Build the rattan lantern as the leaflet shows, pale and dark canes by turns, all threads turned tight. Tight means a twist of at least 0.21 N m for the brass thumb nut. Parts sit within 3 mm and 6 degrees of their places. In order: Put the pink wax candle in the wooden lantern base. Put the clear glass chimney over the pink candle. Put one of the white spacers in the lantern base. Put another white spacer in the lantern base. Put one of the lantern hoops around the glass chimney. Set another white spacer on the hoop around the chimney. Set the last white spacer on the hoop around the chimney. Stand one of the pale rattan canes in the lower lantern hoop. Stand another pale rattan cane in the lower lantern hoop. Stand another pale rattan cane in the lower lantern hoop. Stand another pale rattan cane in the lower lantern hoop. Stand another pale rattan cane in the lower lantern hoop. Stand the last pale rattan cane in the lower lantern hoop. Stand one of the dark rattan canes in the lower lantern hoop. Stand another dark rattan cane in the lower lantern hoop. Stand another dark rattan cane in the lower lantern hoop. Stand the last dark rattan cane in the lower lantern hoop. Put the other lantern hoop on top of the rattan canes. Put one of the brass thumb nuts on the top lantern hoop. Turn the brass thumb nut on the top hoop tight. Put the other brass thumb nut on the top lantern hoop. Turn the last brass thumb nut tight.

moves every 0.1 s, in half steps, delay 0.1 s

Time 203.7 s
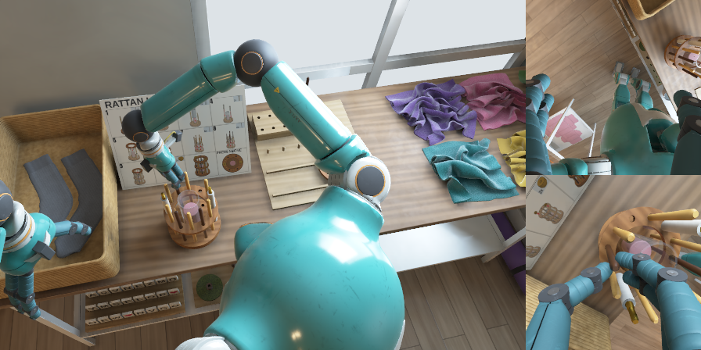C559 R449739389515599501579488440007t500490646i512510648m488517647e504648403 L423668302500600500540500592126t500575645i512426647m488426647e420646235

R500494502t500498500i500503500m500503500e503490494
R500470500t500497500i500504499m500505500
R504442502t500493500i500507499m500505500
R517422516500504500500i500505499m500501500e536460505
R531418533500508500500m500497500e551454513
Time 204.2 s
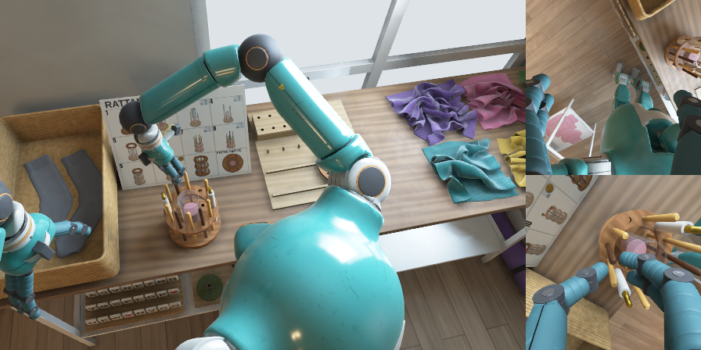C559 R449731390515599501579488440018t500484646i512516647m488522647e506645402 L423668302500600500540500592126t500575645i512426647m488426647e420646235

R549436551500512500500i500501500m500495500e562462526
R564464562500516498500e569478539
R570480571500518500500e578492550
R571492573500518500500e581506554
R573498573500518498500i500499500e578508546
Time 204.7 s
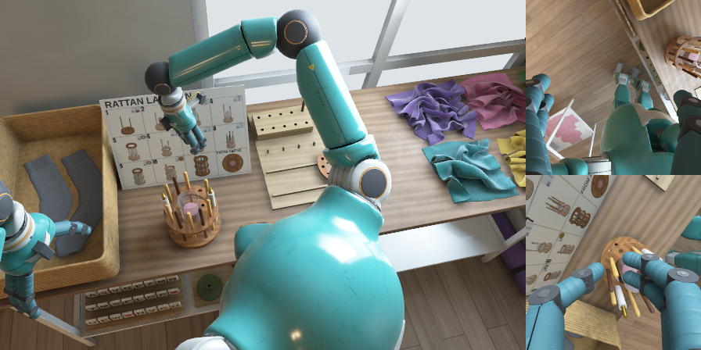C559 R465718405515599499570489430019t500482646i512518647m488518647e524636410 L423668302500600500540500592126t500575645i512426647m488426647e420646235

R571496573500518500500e575502533
R572500571498518500500e579514536
R571500573500518498500e579526538
R571496573500518498500e574520527
R573498573500518498500
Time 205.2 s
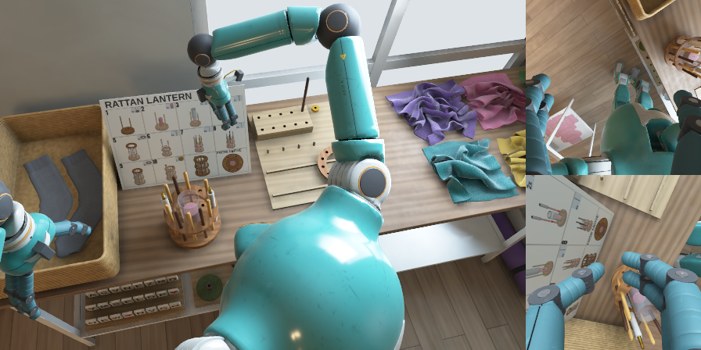C559 R485718425515599496557488419018t500482646i512517647m488517647e546640422 L423668302500600500540500592126t500575645i512426647m488426647e420646235

R571496573500518500500e572528523
R571498573500518500500e569530517
R573498573500518500500e562520508
R571498573500518498500
R571498573500518498500
